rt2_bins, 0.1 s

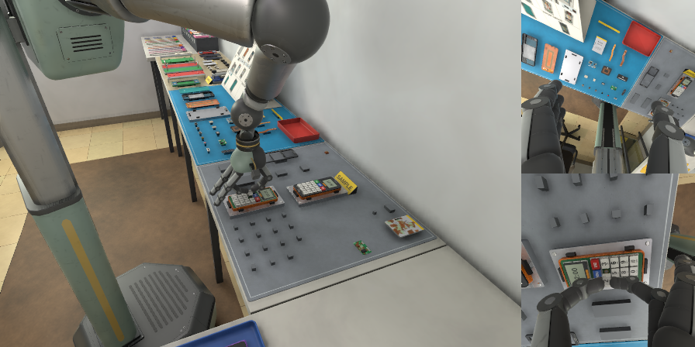R 300 -336 40, 1 0 -100, -93 38 -1, 6, tips 0 -14 129, 23 95 135, 0 10 131, -23 98 133. L 594 51 430, 0 0 -100, 0 -100 0, 126, tips 0 76 145, 23 -74 147, 0 -74 147, -23 -74 147. Base. Camera -113 -866 557, 54 63 -56, 76 -65 0

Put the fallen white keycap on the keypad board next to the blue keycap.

0 128 128 127 128 128 130 255 128 128 128 128 128 128 128 128 128 128 128 128 128 128 128 128 128 128 0 128 128 128 128 128 128 128 128 128 128 128 128 128 128 128
